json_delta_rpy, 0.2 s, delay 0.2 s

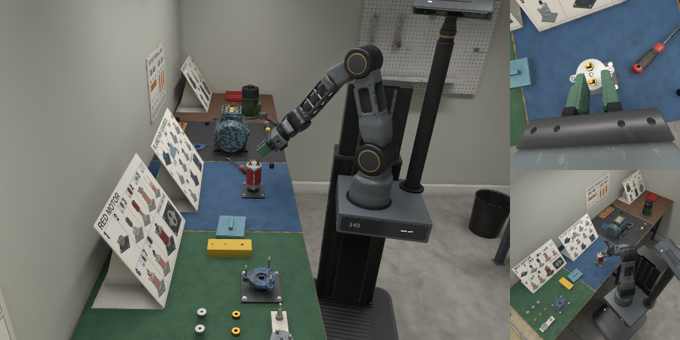R -89 -409 181, 8 -71 -70, -99 -11 -1, 20. Base. Camera 1385 -215 840, -88 -13 -45, -16 99 4

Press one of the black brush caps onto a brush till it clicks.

{"arm": {"position": {"x": -13.9, "y": 1.5, "z": 0.6}, "rotation": {"roll": -1.1, "pitch": -2.1, "yaw": -8.0}, "grip": 0.42}}
